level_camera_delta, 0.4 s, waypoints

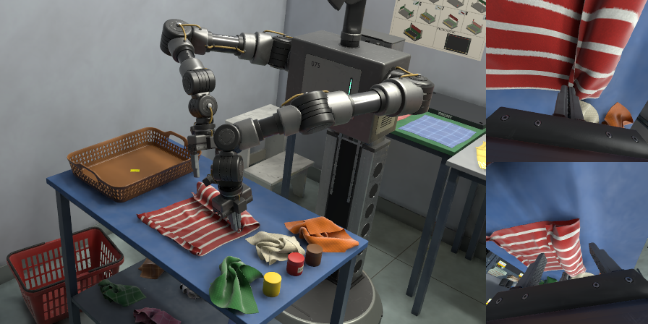R -54 850 1536, 14 92 -37, 76 14 63, 82. L 40 910 1332, 16 98 13, 75 -21 62, 2. Base. Camera 947, 3 47 88, 100 -7 0

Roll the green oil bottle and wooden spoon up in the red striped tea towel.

R500500499500500500500 L500501499500500500502 B500500500
